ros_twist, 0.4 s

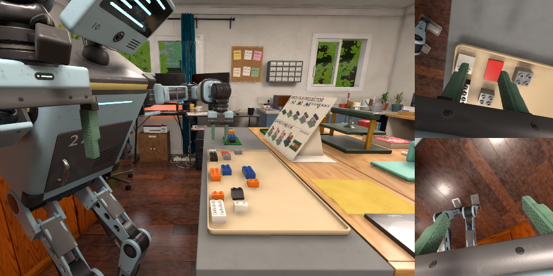R 404 -299 1002, -1 0 -100, 0 -100 0, 110. L 377 403 879, -1 0 -100, 90 43 -1, 45. Base. Camera 689 -438 1097, -39 89 -24, 91 41 1

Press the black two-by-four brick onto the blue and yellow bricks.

right_twist: {linear: {x: 0.000, y: 0.000, z: 0.000}, angular: {x: 0.00, y: 0.00, z: 0.00}}
right_gripper: {position: 0.110}
left_twist: {linear: {x: 0.015, y: -0.183, z: -0.036}, angular: {x: 0.01, y: 0.00, z: 0.00}}
left_gripper: {position: 0.045}
cmd_vel: {linear: {x: 0.000, y: 0.000}, angular: {z: 0.000}}
